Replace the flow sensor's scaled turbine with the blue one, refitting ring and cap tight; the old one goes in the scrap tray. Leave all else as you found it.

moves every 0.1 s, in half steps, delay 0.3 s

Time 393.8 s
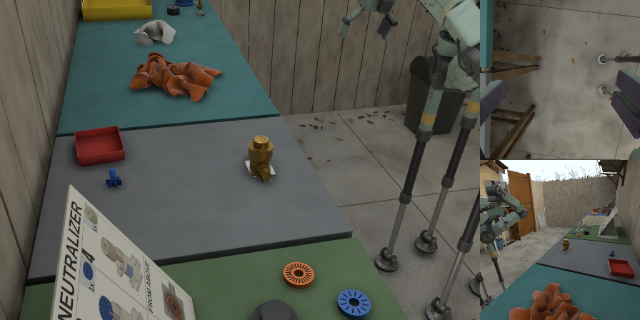C533 R591607568485596523594507533120e638589483

hold
B504500500
B514501500
B528503500
B541504500
B552505499
B560505499
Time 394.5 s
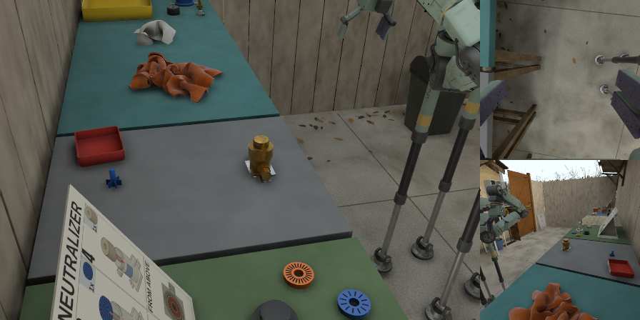C533 R587606566485596523594507533120e633589480

B563506499
B563506500
B560506500
B553505500
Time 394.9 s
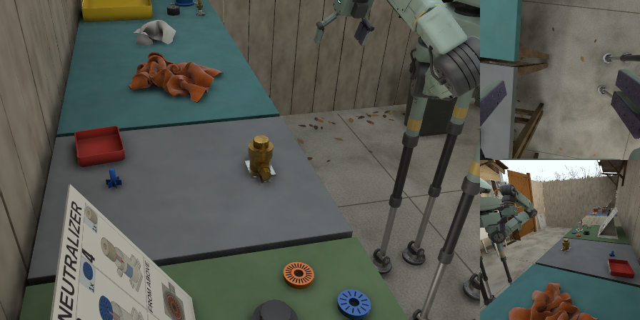C533 R566607553485596523594507533120e613589468

B544504500
B532502500
B518501500
hold
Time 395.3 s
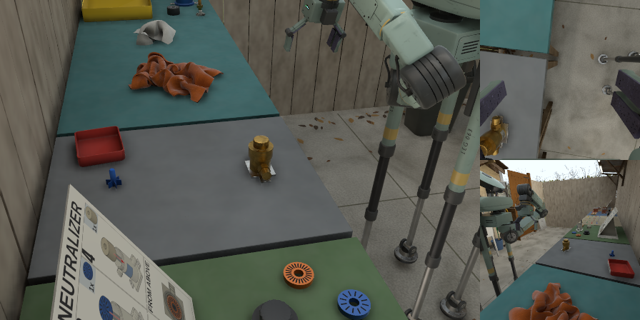C533 R547607540485596523594507533120e594589455

hold
hold
hold
hold
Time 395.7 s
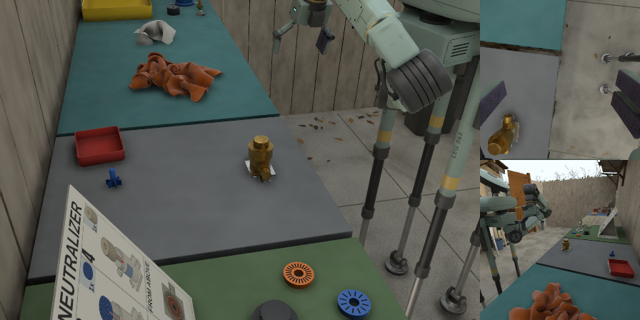C533 R543607538485596523594507533120e590589453

hold
R492506481498508500460
R483512458494516499460
R473516437492524499460
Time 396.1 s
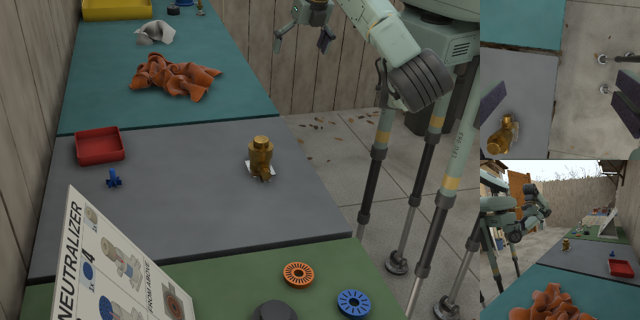C533 R543607538485596523594507533120e590589453

R468520424488528497460e494538485
R465522418488530497461e519516488
R465524414486532498500e539496490
R466522412486532498500e543486495
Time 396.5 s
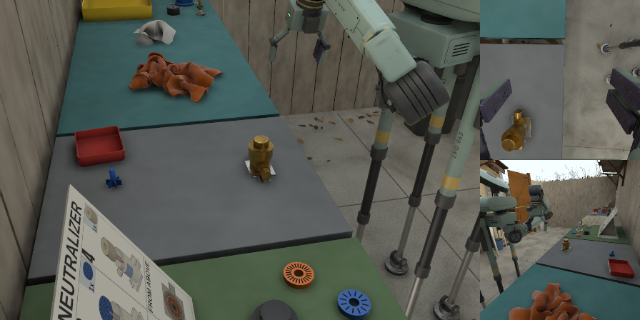C533 R537610524491598520599507514098e588597450

R464522409486534498500e534486498
R463522413488532499500e528484501
R463522413486532498500e514494500
R465522414486532500500e508496501
